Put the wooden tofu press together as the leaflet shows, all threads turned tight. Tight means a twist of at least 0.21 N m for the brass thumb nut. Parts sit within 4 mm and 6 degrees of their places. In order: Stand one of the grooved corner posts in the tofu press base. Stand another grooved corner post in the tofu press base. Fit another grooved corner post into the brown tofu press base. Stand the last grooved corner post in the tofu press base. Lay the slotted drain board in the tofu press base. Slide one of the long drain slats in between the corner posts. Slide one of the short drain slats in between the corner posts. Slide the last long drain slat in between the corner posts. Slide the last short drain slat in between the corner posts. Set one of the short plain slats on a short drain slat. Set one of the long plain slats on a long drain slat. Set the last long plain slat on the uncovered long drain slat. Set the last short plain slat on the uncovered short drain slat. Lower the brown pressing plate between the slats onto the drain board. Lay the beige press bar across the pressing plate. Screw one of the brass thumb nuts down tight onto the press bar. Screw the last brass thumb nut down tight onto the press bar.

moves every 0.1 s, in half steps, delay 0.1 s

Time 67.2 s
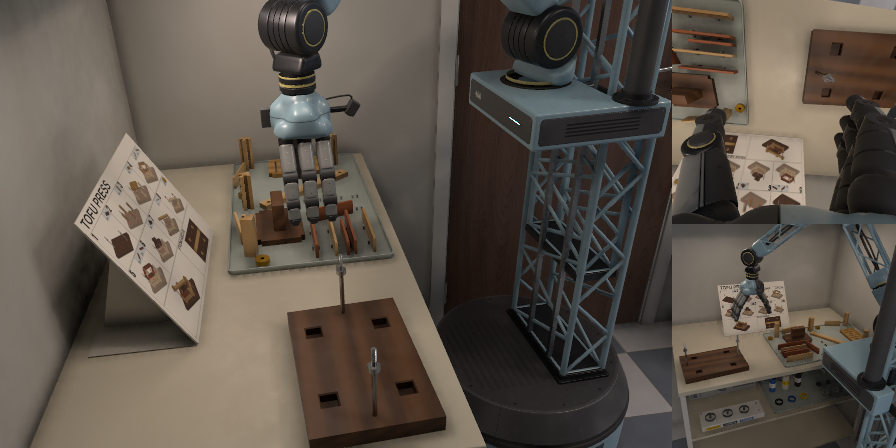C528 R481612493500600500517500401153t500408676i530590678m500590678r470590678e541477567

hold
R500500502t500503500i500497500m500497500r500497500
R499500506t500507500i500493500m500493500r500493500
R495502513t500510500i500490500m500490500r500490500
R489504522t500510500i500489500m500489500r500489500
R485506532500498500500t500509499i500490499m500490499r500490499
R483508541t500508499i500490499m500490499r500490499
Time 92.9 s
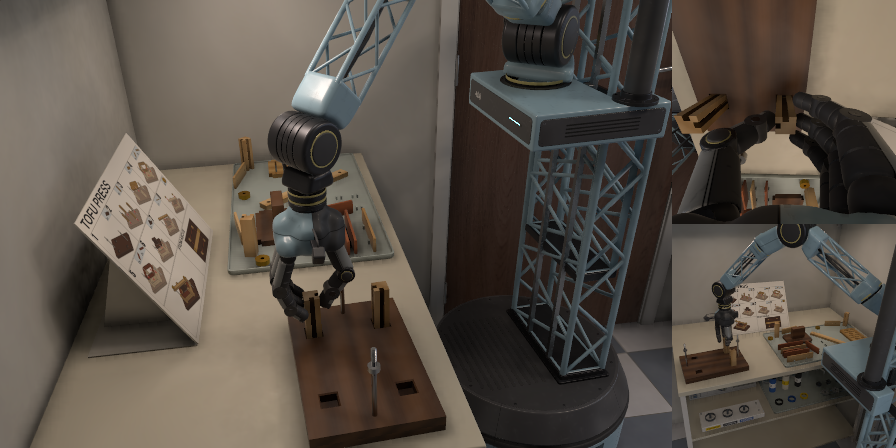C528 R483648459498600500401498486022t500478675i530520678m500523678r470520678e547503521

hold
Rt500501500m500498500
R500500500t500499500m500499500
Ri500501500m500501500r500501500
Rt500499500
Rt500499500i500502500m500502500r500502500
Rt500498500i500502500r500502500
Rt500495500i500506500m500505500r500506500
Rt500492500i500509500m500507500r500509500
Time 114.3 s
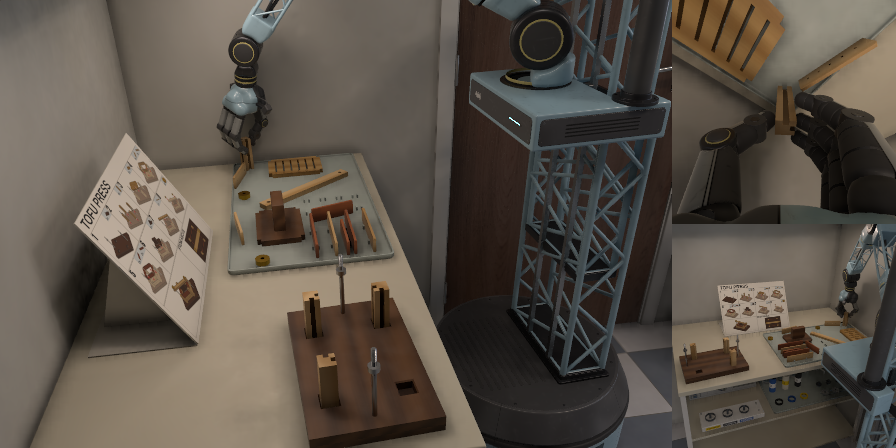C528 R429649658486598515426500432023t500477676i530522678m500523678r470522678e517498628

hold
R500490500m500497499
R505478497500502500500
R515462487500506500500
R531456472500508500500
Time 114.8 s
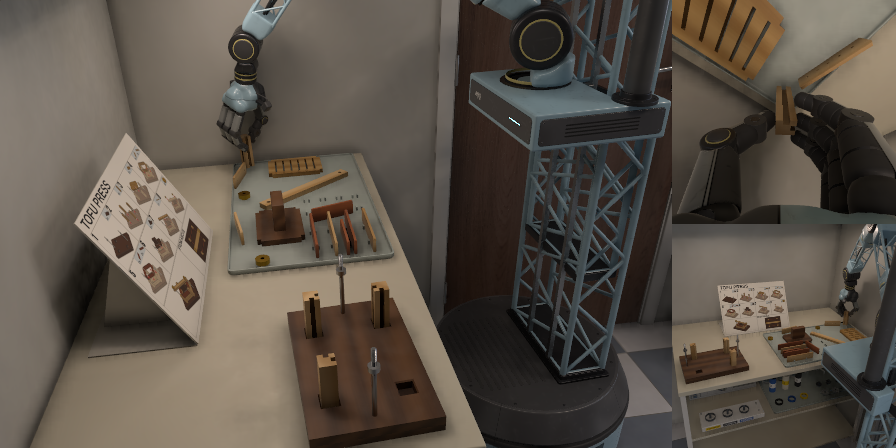C528 R430645657486598515425500434023t500477676i530522678m500523678r470522678e519495626

R551460452500514498500
R569470437500522498500
R577480427500524500500
R578486423500524500500t500503499i500499500m500496499r500499500
R577492420500526498500
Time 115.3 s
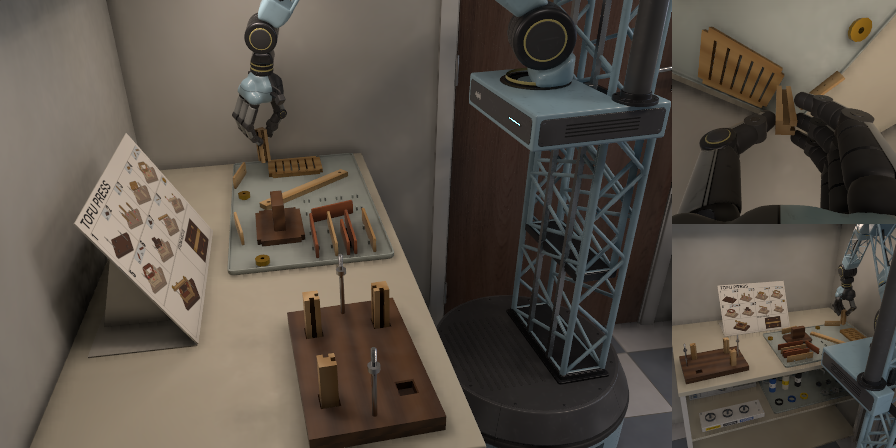C528 R448638640488598518415499448023t500477676i530522678m500523678r470522678e529481610

R575494418500526498500
R572496415500524498500
R568496412498524498500
R565498410498526498500
R561498409500526498500
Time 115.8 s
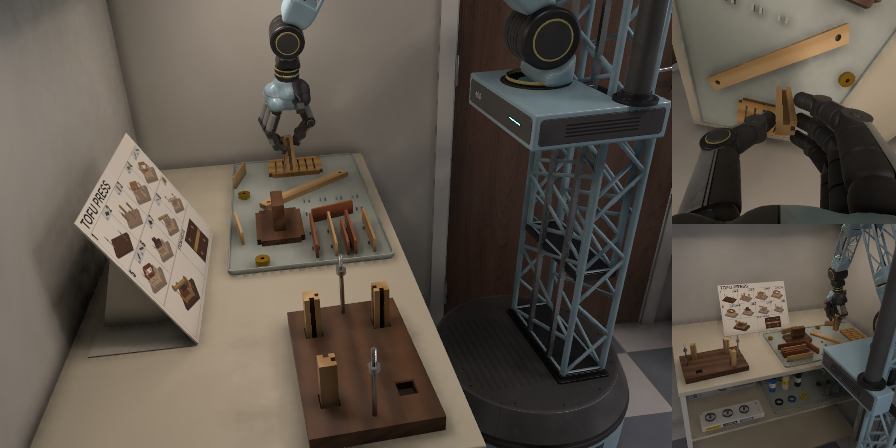C528 R467636618493598520405499470022t500477676i530521678m500523678r470521678e537474591

R559498406500524498500
R557498406500524498500
R553498405500526498500
R552500403498524498500
R552500403498524498500
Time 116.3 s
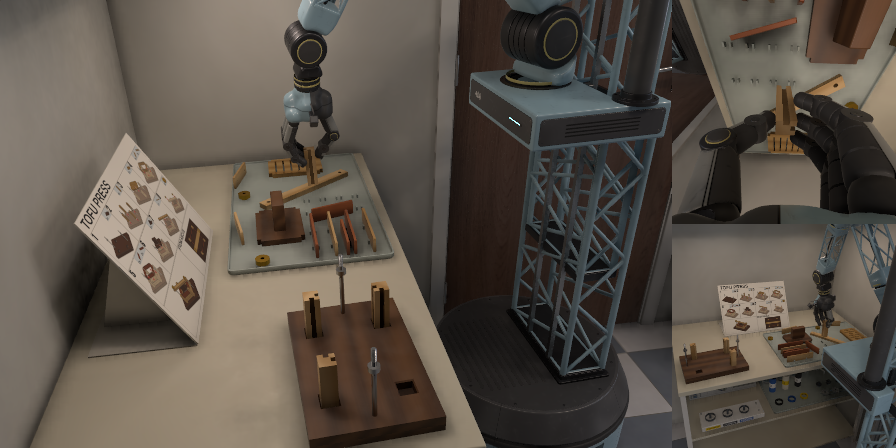C528 R482636592498598521400500492022t500477676i530521678m500523678r470521678e546471573

R550500402500524500500
R548500400500524500500
R548500400500524498500
R546500401498524498500
R544500401498524500500
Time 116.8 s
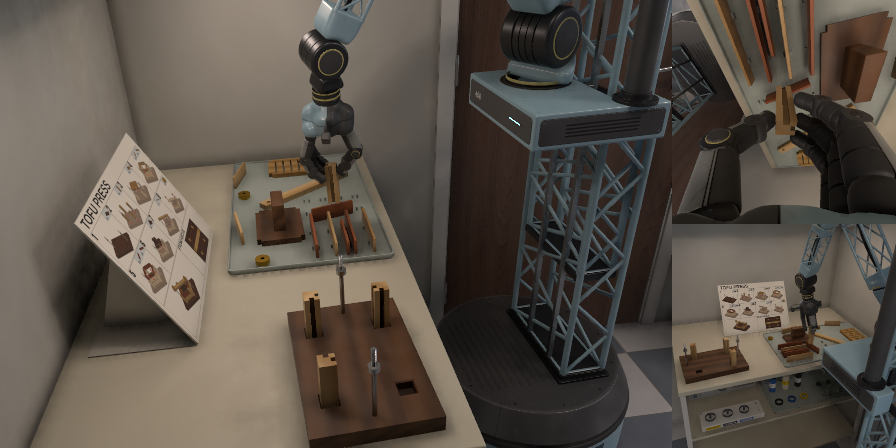C528 R495636566503598521401500515022t500477676i530521678m500523678r470521678e555471558

R544500399498524500500
R542500399500524500500e532506446
R540500398500524500500e532510448
R540500398498526500500e529510453
R540498398498526498500
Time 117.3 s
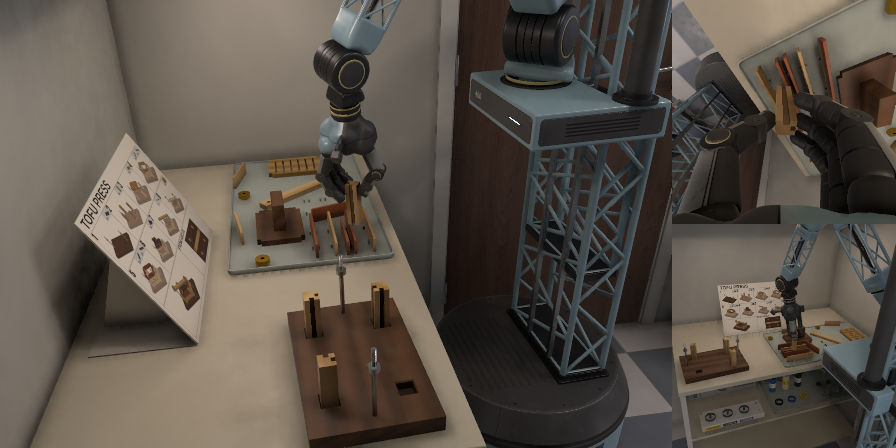C528 R506636539507598520407499537022t500477676i530521678m500523678r470521678e564473544

R536496397498524500500
R536500397498524500500
R534500397498524500500
R533498397500526500500
R531498394500526500500
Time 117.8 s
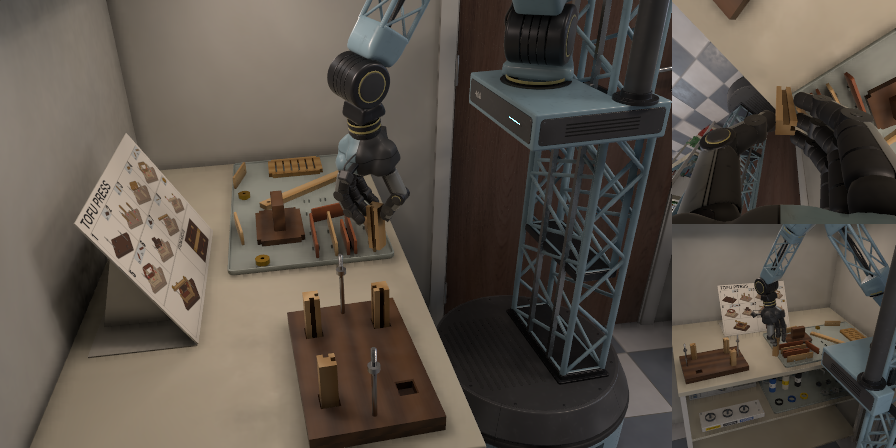C528 R515636511511598518418499558022t500477676i530521678m500523678r470521678e571477532

R529500394498526498500
R525498395498526498500
R520498396498526500500
R519500394498526500500
R515500393498526500500
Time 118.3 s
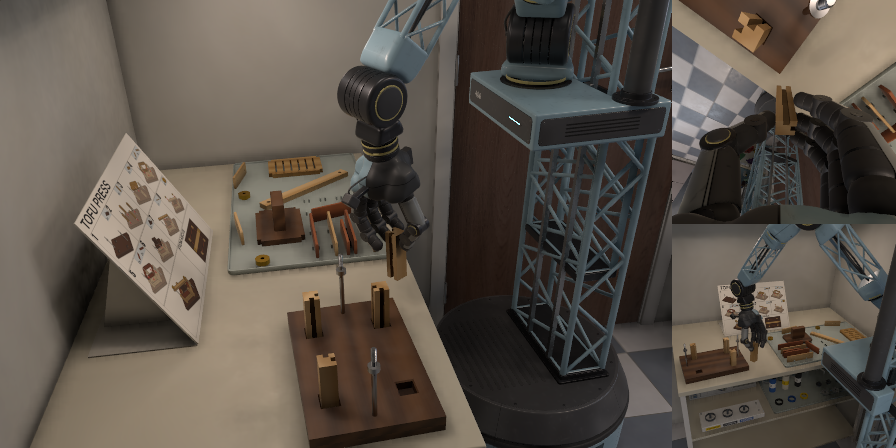C528 R522635482516598514435500576022t500477676i530521678m500523678r470521678e575484521

R509502391498528500500
R505502391498528500500
R500502394500528500500
R495504392500530502500
R491506392498530502500
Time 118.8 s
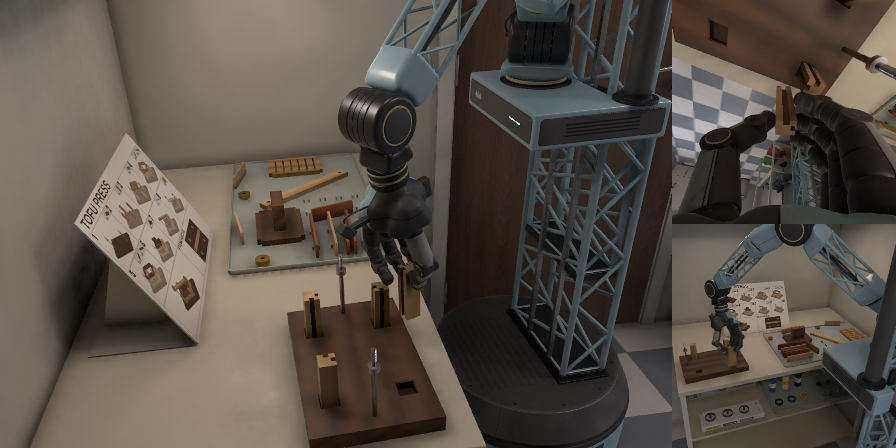C528 R523636453519598510457499590022t500477676i530521678m500523678r470521678e577497508

R486508393498530500500
R484510396498528500500
R483516408498526500500e490568461
R483518425496522501500
R488518452496514501500
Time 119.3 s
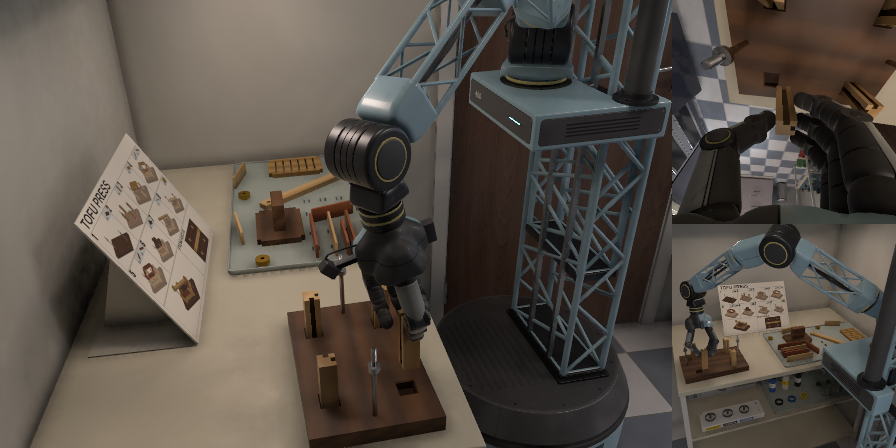C528 R520639427521598505480499598022t500477676i530521678m500523678r470521678e574514497

R492514478498506500500
R497510493498502500500
R498504498
hold
R500500502
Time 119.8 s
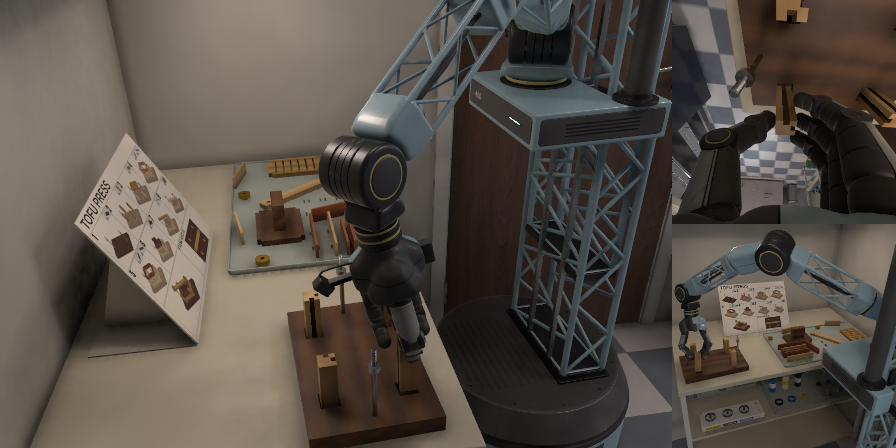C528 R519642423521598504483500599022t500477676i530521678m500523678r470521678e573518496

hold
hold
hold
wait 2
R500502500503498503500
R500506498509496504500
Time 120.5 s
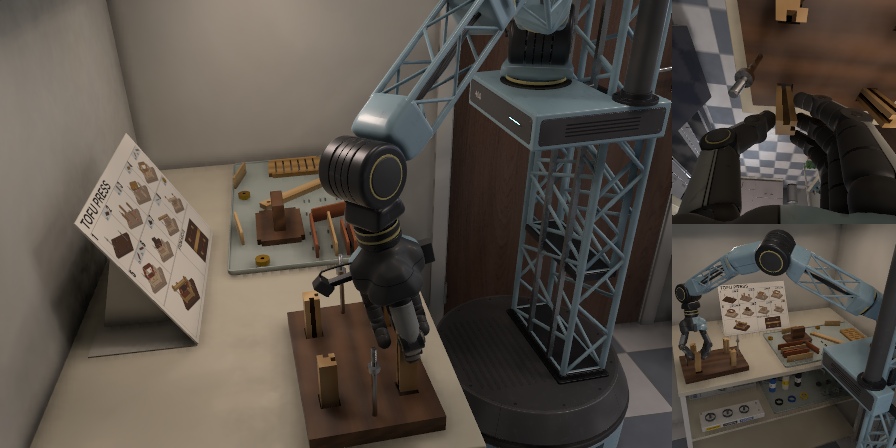C528 R518642424520598504483499598022t500477676i530521678m500523678r470521678e573518495

R503512497510494502500
R502518498506496501500
R500518502
R500516500
R500516500
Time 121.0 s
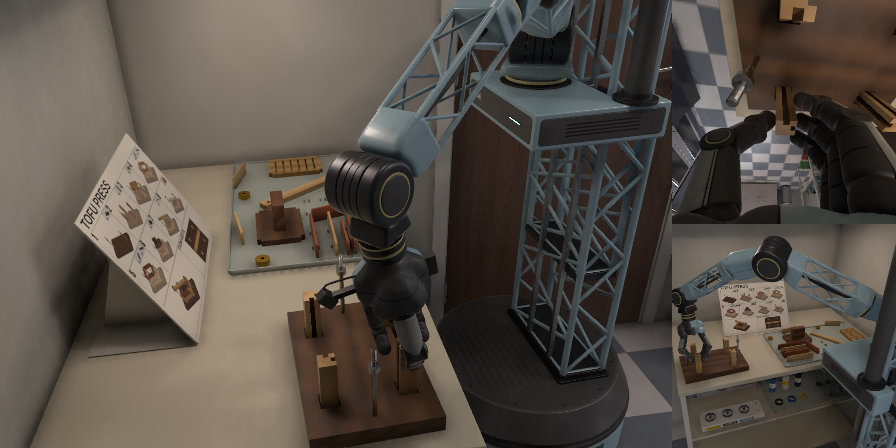C528 R519646423519598510480494598022t500477676i530521678m500523678r470521678e573523493

R500514500
R500506502
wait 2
R500500500
Rt500502500
Rt500501500m500499500
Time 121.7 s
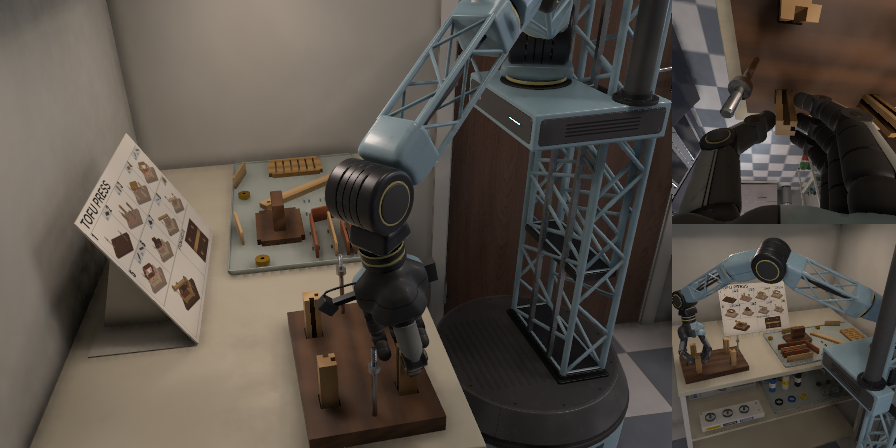C528 R519648423519598510480494598024t500477676i530521678m500524679r470521678e573524492

R500498500t500499500m500501500
Ri500501500r500501500
Rt500499500i500502500m500501500r500502500
Rt500498500m500501500
Rt500497500i500504500m500503500r500504500
Rt500493500i500507500m500506500r500507500
Rt500493500i500507500r500507500
Rt500494500
Rt500495500i500504500m500503499r500504500
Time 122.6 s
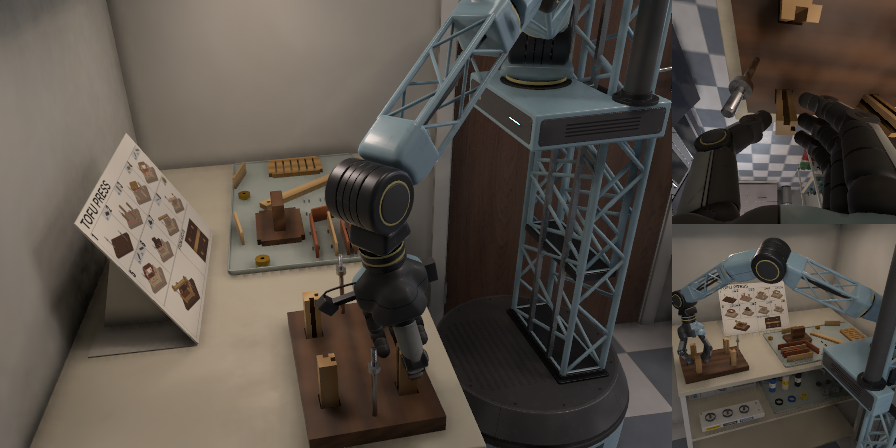C528 R519648423519598510480494598037t500470676i530529678m500530679r470529678e573524492

Rt500493500i500506500m500505499r500506500
Rt500491500i500509500m500509499r500509500
Rt500489500i500511500m500511500r500511500
Rt500488500i500512500m500512500r500512500
Rt500487500i500512500m500512500r500512500
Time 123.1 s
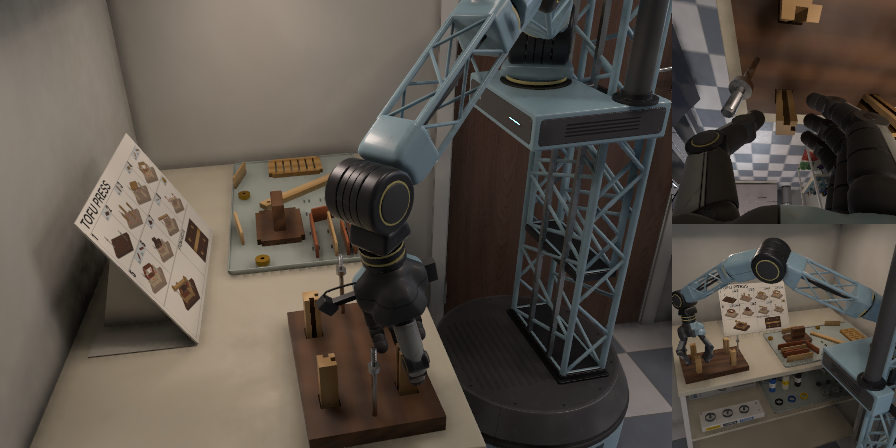C528 R519648423519598510480494598060t500458676i530541678m500541678r470541678e573524492

Rt500487500i500512500m500512500r500512500
Rt500487500i500512500m500512500r500512500
Rt500487500i500512500m500512500r500512500
Rt500487500i500512500m500512500r500512500
Rt500487500i500512500m500512500r500512500
